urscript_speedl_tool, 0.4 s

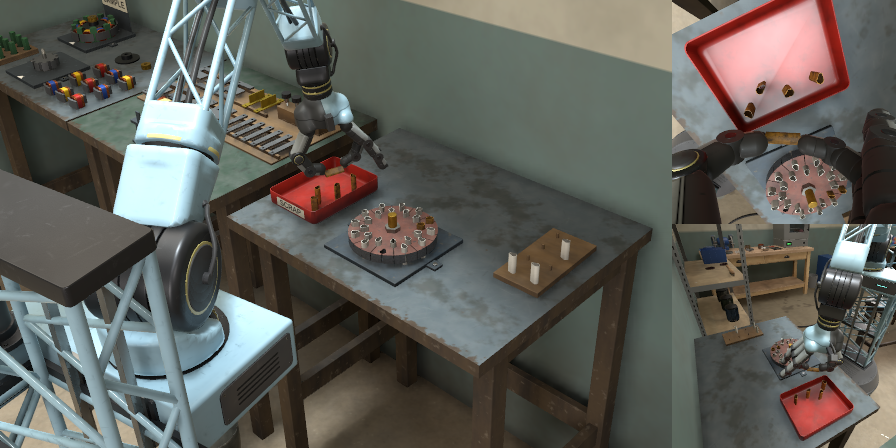R -62 885 1578, 11 99 3, 95 -11 29, 31, tips 0 -30 158, 30 103 174, 0 25 160, -30 97 176. Camera 1814, -4 54 84, 100 7 0

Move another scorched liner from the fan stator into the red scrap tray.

speedl(in_tool([0.232, -0.008, 0.028, -0.08, 0.13, -0.90]), a=5)
rq_move(227)
set_thumb([0.000, 0.000, 0.000])
set_index([0.000, 0.000, 0.000])
set_middle([0.000, 0.000, 0.000])
set_ring([0.000, 0.000, 0.000])
